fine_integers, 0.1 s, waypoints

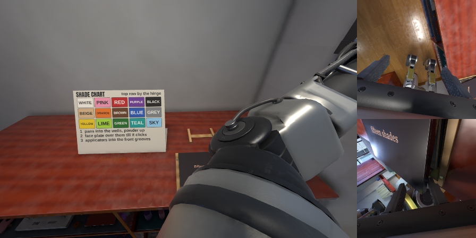R -4 -380 56, 35 73 -59, -48 -40 -78, 46. L 442 145 370, 0 0 -100, 0 -100 0, 110. Base. Head -60 34. Camera 84 -77 468, 41 -72 -57, -87 -50 0
-446,-38042,5586,-20670,7651,-1040,4636,44228,14539,37044,-31390,5,5,11000,0,0,0,-10520,6012

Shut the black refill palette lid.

-545,-37869,4586,-21421,7183,-1310,4605,44255,14466,37027,-31392,148,10,11000,2,3,2,-10495,6001
